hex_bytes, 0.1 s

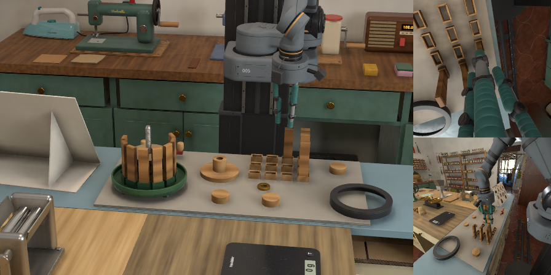R 236 738 1849, 1 99 14, -39 -13 91, 32. Camera 894, 0 40 92, 100 -1 0

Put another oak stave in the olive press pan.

7FC80B81C800800800C0A
